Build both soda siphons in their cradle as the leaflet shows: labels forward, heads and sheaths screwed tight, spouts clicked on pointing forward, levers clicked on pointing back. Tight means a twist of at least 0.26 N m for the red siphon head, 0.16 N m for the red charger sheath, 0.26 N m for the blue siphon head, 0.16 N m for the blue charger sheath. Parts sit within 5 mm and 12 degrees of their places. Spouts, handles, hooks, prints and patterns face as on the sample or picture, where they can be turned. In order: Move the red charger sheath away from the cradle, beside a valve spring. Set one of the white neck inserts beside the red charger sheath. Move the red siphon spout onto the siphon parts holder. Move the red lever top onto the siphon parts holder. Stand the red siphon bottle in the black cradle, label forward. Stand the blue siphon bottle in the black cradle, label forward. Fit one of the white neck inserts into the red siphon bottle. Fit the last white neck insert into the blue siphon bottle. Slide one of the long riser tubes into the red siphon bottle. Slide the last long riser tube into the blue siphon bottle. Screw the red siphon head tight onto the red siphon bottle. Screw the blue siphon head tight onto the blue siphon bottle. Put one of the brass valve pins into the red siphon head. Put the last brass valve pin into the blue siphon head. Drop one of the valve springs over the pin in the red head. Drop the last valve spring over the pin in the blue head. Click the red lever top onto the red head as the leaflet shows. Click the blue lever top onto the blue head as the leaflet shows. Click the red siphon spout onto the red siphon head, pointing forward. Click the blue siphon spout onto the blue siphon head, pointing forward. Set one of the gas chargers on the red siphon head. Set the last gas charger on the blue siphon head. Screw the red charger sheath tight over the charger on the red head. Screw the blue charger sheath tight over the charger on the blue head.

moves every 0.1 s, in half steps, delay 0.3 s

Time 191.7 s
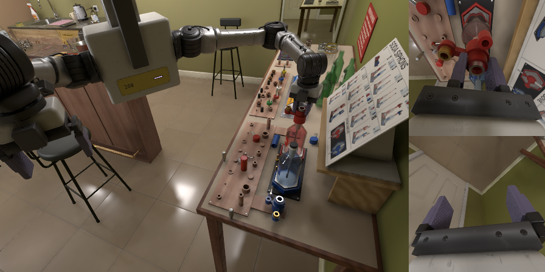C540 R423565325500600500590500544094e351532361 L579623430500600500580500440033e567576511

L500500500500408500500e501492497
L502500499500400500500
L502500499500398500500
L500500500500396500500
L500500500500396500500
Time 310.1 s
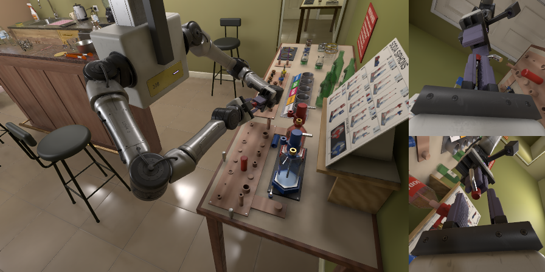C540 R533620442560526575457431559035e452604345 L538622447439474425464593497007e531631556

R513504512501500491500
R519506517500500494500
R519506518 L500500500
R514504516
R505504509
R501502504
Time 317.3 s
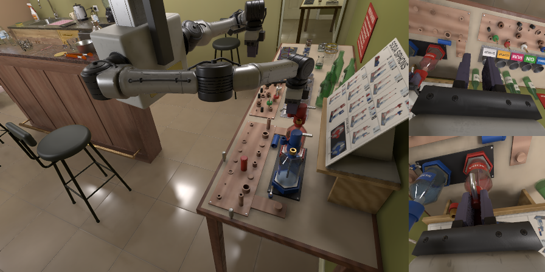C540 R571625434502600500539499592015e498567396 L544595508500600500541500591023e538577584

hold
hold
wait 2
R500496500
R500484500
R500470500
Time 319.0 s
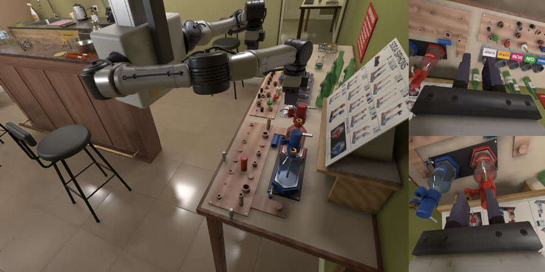C540 R564614428506600496548501588035e493557383 L544595508500600500541500591023e538577584

R436562436493528486500e460500436
R434560437493526486500
R436560436495526485500
R442566434495526485500
R451570430495524487500
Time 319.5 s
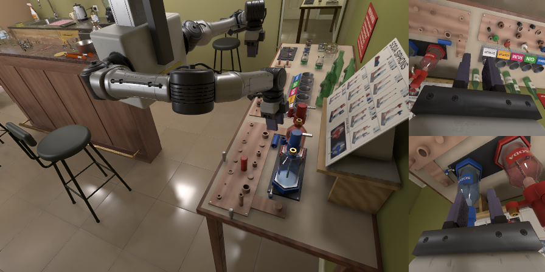C540 R547630411517598486568499573035e482557364 L544595508500600500541500591023e538577584

R470574430496520489500
R494578430499514492500
R513578431498508494500
R530576436
R536572447
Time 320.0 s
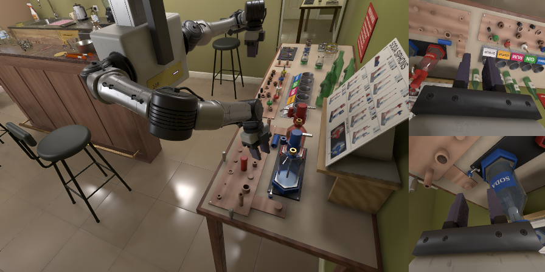C540 R535649393525594478581492558035e472567352 L544595508500600500541500591023e538577584

R532564461
R524550472
R514534484
R506520494
R504508499
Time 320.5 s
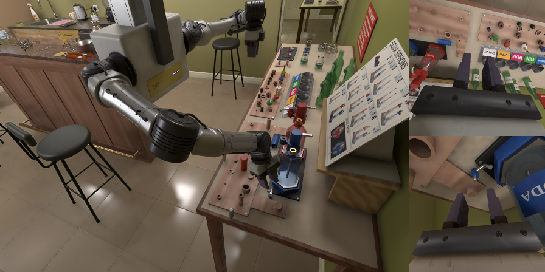C540 R542668378526594476582491556035e473580353 L544595508500600500541500591023e538577584

hold
hold
hold
R499504498502498499500e503496501
R501512497
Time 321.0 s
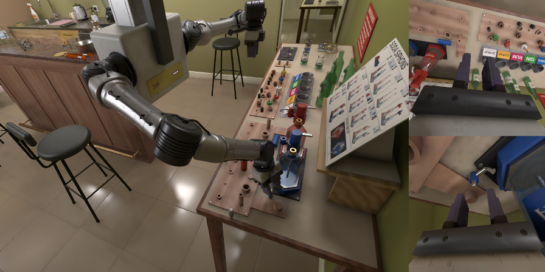C540 R544672377526594476582491556035e473582354 L544595508500600500541500591023e538577584

R504520494500498500500
R506526494500498500500
R507524495
R505518496
R504510499
hold
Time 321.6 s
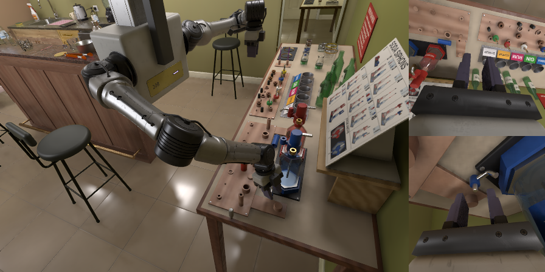C540 R545676375527594478581490557035e474584355 L544595508500600500541500591023e538577584

hold
R499498498500500500465
hold
R500500500
hold
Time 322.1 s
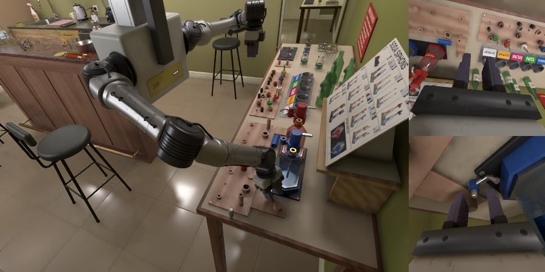C540 R545678375527594478581490557035e474586356 L544595508500600500541500591023e538577584

hold
hold
hold
hold
hold
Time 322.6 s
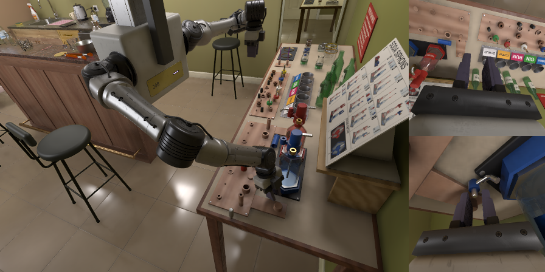C540 R545678375527594478581490557015e474586356 L544595508500600500541500591023e538577584

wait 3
R500490500 L499500496496496501512
R500478500 L497500491491488505500
R497460499503500497500 L496500482484476510500
R493446498512500493500 L495500474478466515500
R482442498526502484500 L490500467470456522500
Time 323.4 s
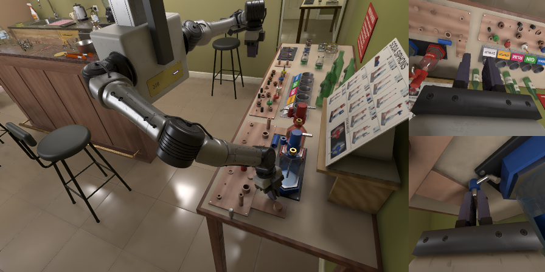C540 R545677375527594478581490557007e474584355 L543595507499600498538502592023e538576585

R471448498542502476500 L490498461465448527500
R463448498556502471500 L487496458465446534500
R458444496563504469500 L489496457466448540500
R456442497568502469500 L489496457467448544500
R457442499568502469500 L489494459470450547500
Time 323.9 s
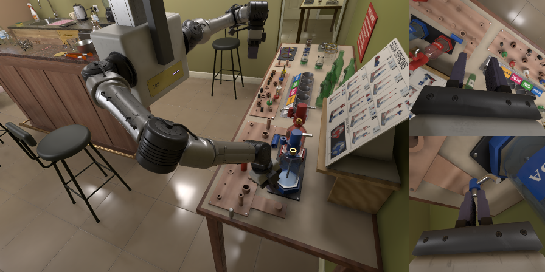C540 R542664375538593495580471553007e463579345 L542595500488596474504526596035e532570590

R461442497564502470500e381564471 L491494463475456547500
R464446494558500473500 L491494465477462547500
R459448493559498474500 L491494465478466551500
R457446492563498475500 L491492463477466555500
R455454489559498476500 L489496453478468561500
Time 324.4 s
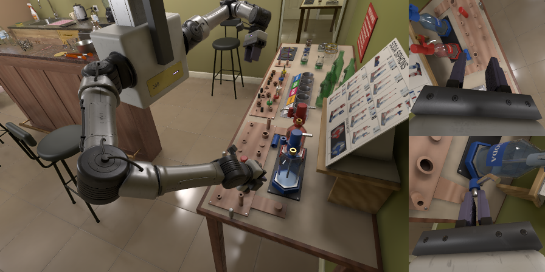C540 R531648374561567543566427519007e431585330 L539593489472575440447540575035e526560594

R460466489551496477500 L487502441478472563500
R467478491540496481500 L484512421483480557500
R474486492531498487500 L480524405487486545500e558620443
R479490501526498490500 L478532397489492529500
R485490516526496490500 L475536396494496513500
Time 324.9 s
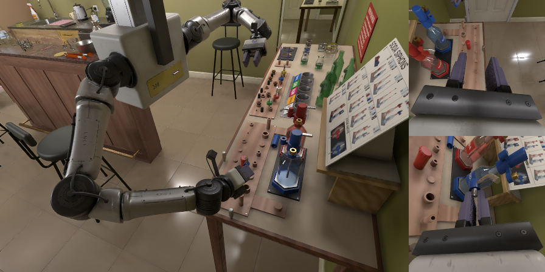C540 R518635372570519569547415475007e405611336 L535593474462538416411509545035e532573590

R492490526521496492500 L476540398
R501492525511498496500e499526515 L478542397
R505494515e502518510 L480542397
L480542399
L481542401
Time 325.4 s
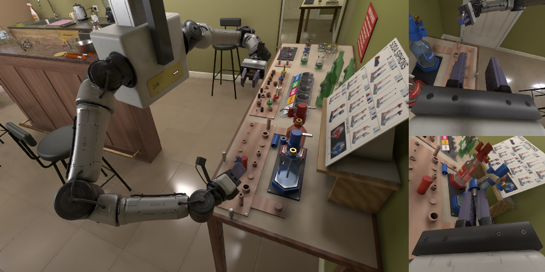C540 R514632374569498573541419459007e402617340 L530601449460525412409494540035e544596571

L480544399
L480544399
L480544399
L481542401e495534398
L482542402e490530402
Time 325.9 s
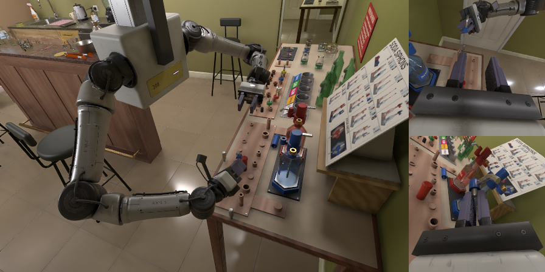C540 R515631376568496573541419457007e403620341 L524613421460525412409494540035e553610542

L481538413e485526412
L482532426e483522425
L486522443
L491514463
L496506482
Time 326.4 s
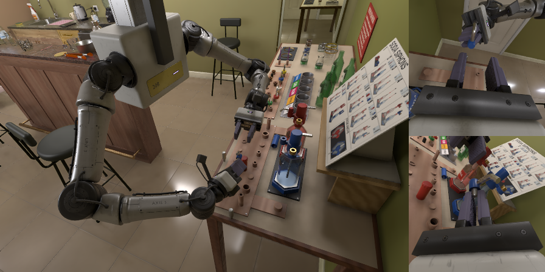C540 R515631376568496573541419457007e403620341 L517623395460525412409494540035e551620515

L499504496
L500502500500500500500
hold
hold
L503500497
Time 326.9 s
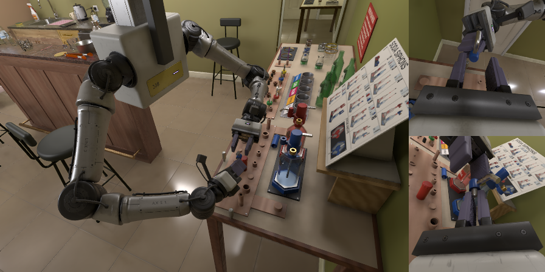C540 R515631376568496573541419457007e403620341 L514627386460526412408495540035e548623506

L505500492503500501500
L502502482
L496506476
L491508476502498499500
L491506482
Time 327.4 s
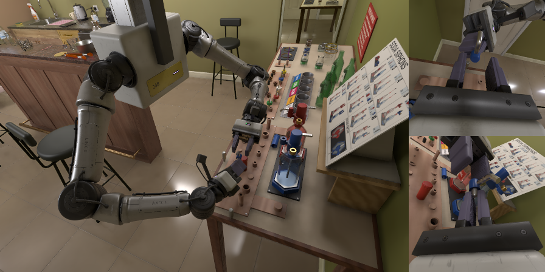C540 R515631376568496573541419457007e403620341 L515627384460526412409494540035e548623504

L496504489500500500500
hold
hold
L500500500500500500475
hold
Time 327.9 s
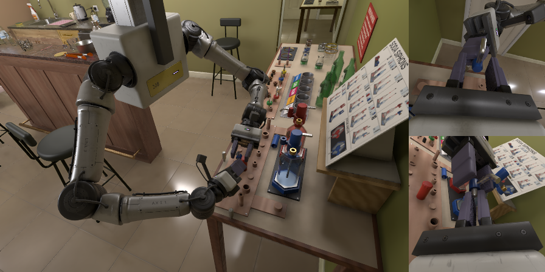C540 R515631376568496573541419457007e403620341 L513629379460527412408493539035e547623500

hold
hold
hold
hold
hold
hold
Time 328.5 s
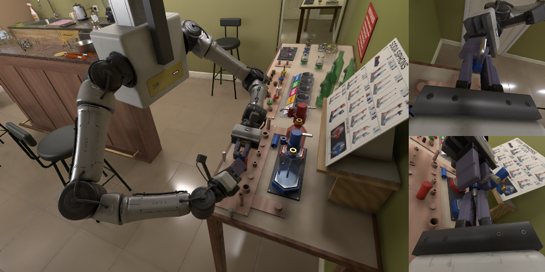C540 R515631376568496573541419457007e403620341 L513628379460527412408493540017e547623500

R498500501500500500516 L502500499500500500494
hold
hold
hold
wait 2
R499500498 L498500501
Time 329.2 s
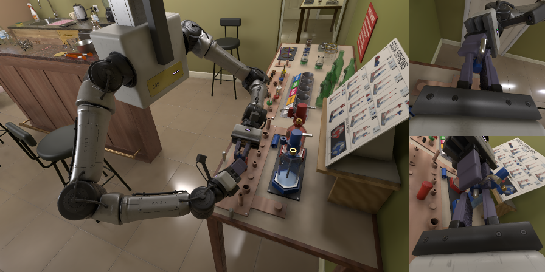C540 R515631376569496573541419457023e402619341 L514628379460527412408493540016e547623500

R493500492
R486500484
R476502475
R467500467498500501500
R457496463495500504500 L505498502502500493500
R449490465489500510500 L510496505505504485500
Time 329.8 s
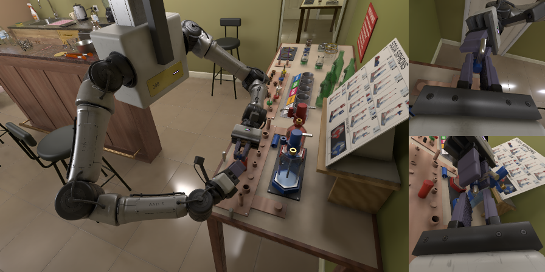C540 R512631373569496573541419457023e400618340 L513628379460527412408493540016e547623500

R444478476478500521500 L519494506508508474500
R440468486469500531500 L529492509512512462500
R428458490459498538500 L536490512516518450500e541426489
R418452491454498542500 L544488516519524442500
R414450491452500545500 L550486520523530441500
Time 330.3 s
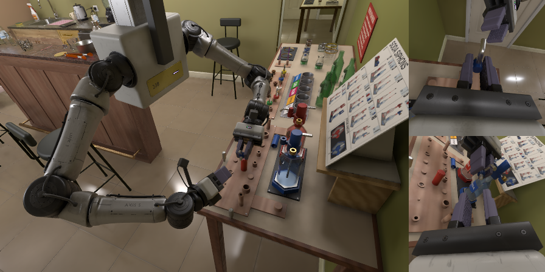C540 R499628366568514572550420467023e389608336 L516628381462536415410505543016e549620500

R411450490451500547500 L548486521526534442500
R409448488449498548500 L550484520526538444500
R410448486451500547500 L550484520528542447500
R411446483451500547500 L551484522528546449500
R412446485451500546500 L549484523530548453500
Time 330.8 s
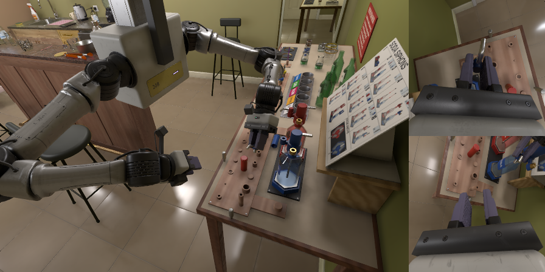C540 R476615363551567554580440499023e373579333 L529624386470570435437537569016e559598496

R419448487456498542500 L548482521532550459500
R429454487462498537500 L551480522533552462500
R445462488471498532500 L551482522535554466500e491442463
R457472492477498525500 L548484521535552473500e488446462
R471480496485498516500 L538494518530544478500
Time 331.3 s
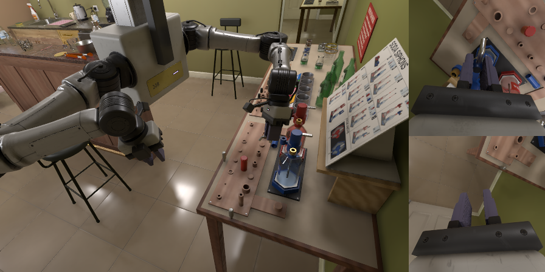C540 R453601359517597516597480516023e366570336 L542620391485594469491530595016e561580488

R483488500491500510500 L528506513524534485500
R494494500496500506500 L518514508514520493500
L508518504505508496500
R500500500 L503514501501502497500
hold
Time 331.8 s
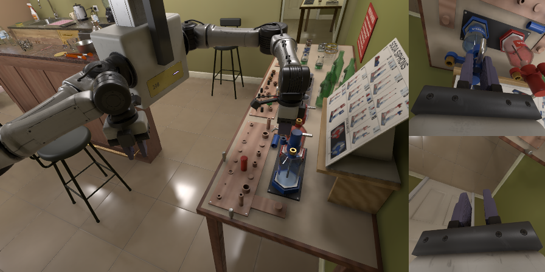C540 R444595358500600500598500518023e369569334 L553619396499600500535501594016e557569478

hold
hold
L499504498501500502500
L497508497
L497512499
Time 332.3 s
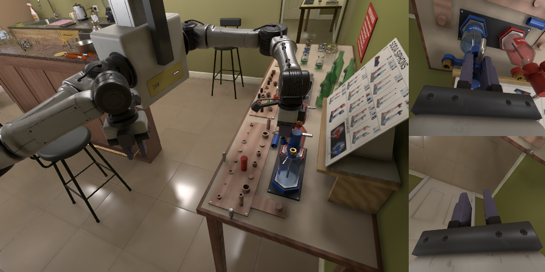C540 R444595358500600500598500518023e369569334 L554620396500600500536500593016e557570478

L500512500
L500514500
L499516498
L500516500
L500516500
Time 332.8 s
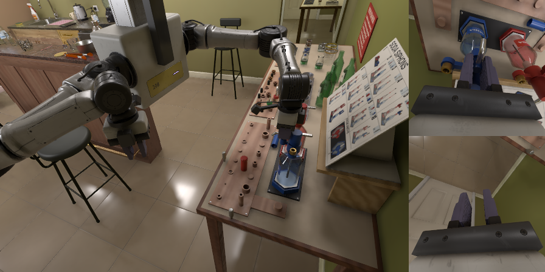C540 R444595358500600500598500518023e369569334 L553623396499600501536500593016e557571477

L500522500
L500528500
L501532502
L499536503
hold
hold
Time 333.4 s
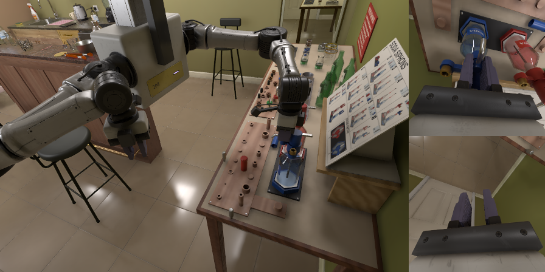C540 R444595358500600500598500518023e369569334 L553625396500600500536500593016e557572477

L500526500
L500516500
L500508500
L500500500
L500498500
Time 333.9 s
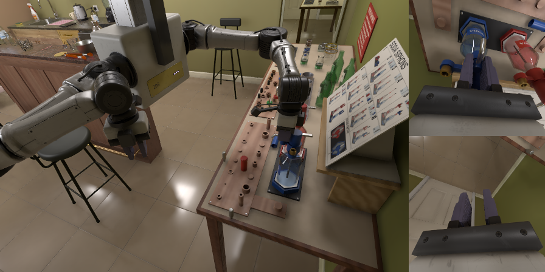C540 R444595358500600500598500518023e369569334 L553625396500600500536500593016e557573477

R500500500
hold
hold
L500498500500500500514
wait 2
L500498500501500502500
L500498500
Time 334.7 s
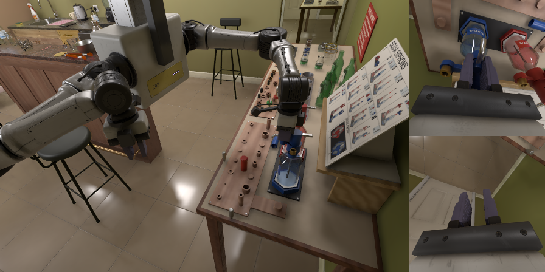C540 R444595358500600500598500518023e369569334 L553625396500600500536500593016e557573477

hold
L500496500
L500486500
L500470500
L500456500e501472502
